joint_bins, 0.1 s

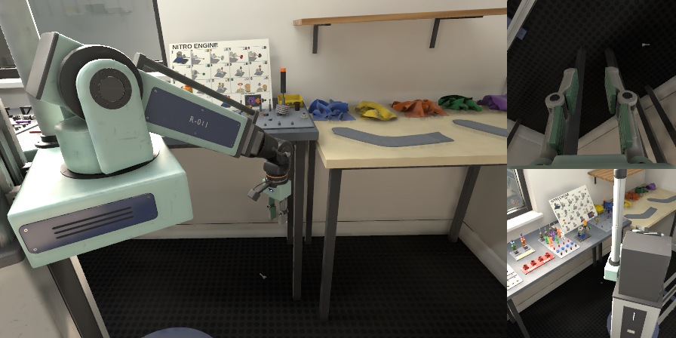R joints -16 60 16 16 0 -60 0, 458 118 616, 0 0 -100, -27 96 0, 30. Torso joints 603. Base. Camera 68 -543 1161, 39 81 -44, 89 -45 -5

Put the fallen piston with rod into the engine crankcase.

128 128 128 128 128 128 128 79 120 128 128 128
